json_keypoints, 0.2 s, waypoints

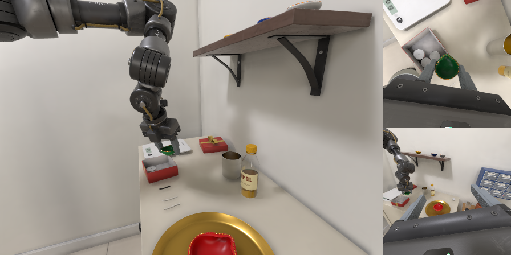R 442 -10 416, 48 87 -7, 84 -43 33, 110. L 320 511 121, -3 39 -92, 100 7 0, 53. Camera 652 75 365, -46 84 -30, 88 47 -5
{"right": {"points": [384.0, -114.7, 423.9, 387.0, 18.5, 394.1, 496.1, -37.9, 436.9]}, "left": {"points": [323.5, 464.4, 231.9, 356.5, 513.7, 121.4, 284.0, 508.7, 121.4]}}

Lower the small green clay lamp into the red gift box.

{"right": {"points": [383.8, -114.4, 424.2, 386.9, 18.8, 394.3, 495.9, -37.6, 437.2]}, "left": {"points": [283.8, 480.0, 206.7, 311.4, 530.6, 96.2, 244.9, 522.5, 96.2]}}
